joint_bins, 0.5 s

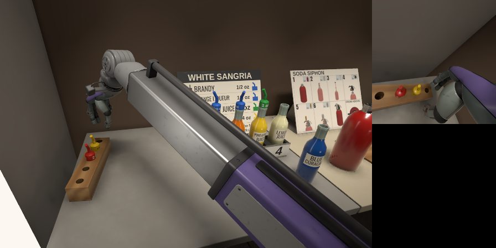R joints -52 109 262 6 -73 -11, 518 661 158, 0 -1 -100, 45 89 -1, 42, tips 15 19 122, 24 76 123, 6 76 123, -9 31 78, -18 32 70. Torso joints 498. Base. Camera -30 328 466, 88 9 -46, 11 -99 3

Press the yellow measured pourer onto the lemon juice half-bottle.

124 123 139 132 132 120 115 128 128 128 128 128 128 128 128 128 128 128 128 128 128 128 128 128 128 128
